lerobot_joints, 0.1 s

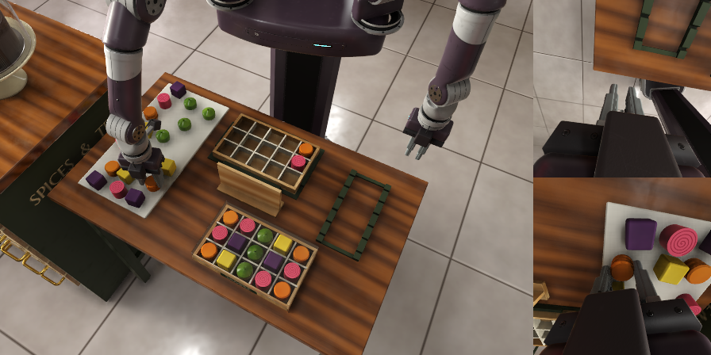R joints 15 69 1 87 0 23 -20, 495 -302 42, 0 0 -100, 10 -100 0, 38. L joints 36 17 53 102 1 8 -52, 291 354 113, 1 0 -100, -26 -97 0, 16. Torso joints 780. Base. Camera 952 122 939, -51 -12 -85, -24 97 0
{"right_j1.pos": 14.7, "right_j2.pos": 69.3, "right_j3.pos": 0.9, "right_j4.pos": 86.6, "right_j5.pos": 0.0, "right_j6.pos": 23.2, "right_j7.pos": -20.2, "right_grip.pos": 40, "left_j1.pos": 35.7, "left_j2.pos": 16.6, "left_j3.pos": 52.6, "left_j4.pos": 102.1, "left_j5.pos": 1.2, "left_j6.pos": 8.2, "left_j7.pos": -51.8, "left_grip.pos": 17, "t1.pos": 780.0, "forward.pos": 0.0, "left.pos": 0.0, "turn_left.pos": 0.0}

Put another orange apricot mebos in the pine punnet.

{"right_j1.pos": 14.7, "right_j2.pos": 67.9, "right_j3.pos": 0.8, "right_j4.pos": 87.5, "right_j5.pos": 0.0, "right_j6.pos": 23.7, "right_j7.pos": -20.2, "right_grip.pos": 37, "left_j1.pos": 35.7, "left_j2.pos": 16.6, "left_j3.pos": 52.6, "left_j4.pos": 102.1, "left_j5.pos": 1.2, "left_j6.pos": 8.2, "left_j7.pos": -51.8, "left_grip.pos": 17, "t1.pos": 780.0, "forward.pos": -0.1, "left.pos": 0.0, "turn_left.pos": 0.0}
